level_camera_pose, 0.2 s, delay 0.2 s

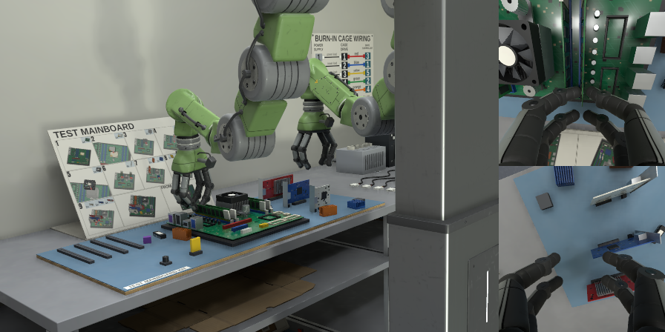R 177 279 1698, 0 100 0, -87 0 -48, 56, tips 19 -36 146, 18 36 147, -18 36 147, -18 -36 147. L -158 337 1493, 1 99 13, -71 10 -70, 5, tips 19 13 146, 18 -9 145, -18 -10 146, -18 10 145. Base. Camera 1258, -1 16 99, 100 4 0
R544570675500600500413500452056t500500500i500500500m500500500r500500500 L461584623501599513429510430005t500500500i500500500m500500500r500500500 B500500500

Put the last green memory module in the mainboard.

L461583623502599513429510431016i500489503m500500499
